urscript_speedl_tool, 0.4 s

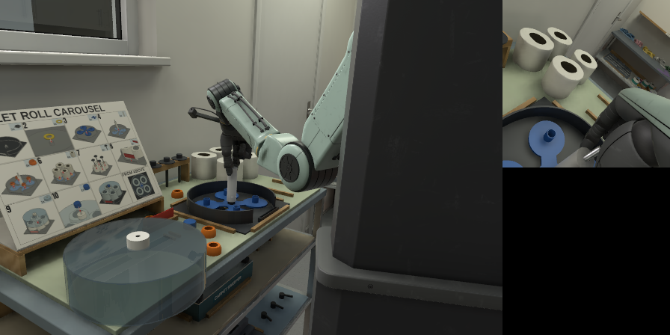R -41 328 1139, -1 100 0, 38 0 93, 12, tips 20 35 148, 21 77 150, 8 53 77, -13 51 68. Base. Camera 1342, 1 27 96, 100 -5 0

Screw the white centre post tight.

speedl(in_tool([0.001, 0.001, -0.001, 0.00, 0.00, 1.50]), a=5)
rq_move(255)
set_thumb([0.000, 0.000, 0.000])
set_index([0.000, 0.000, 0.000])
set_middle([0.000, 0.000, 0.000])
set_ring([0.000, 0.000, 0.000])
set_base([0.000, 0.000, 0.000])
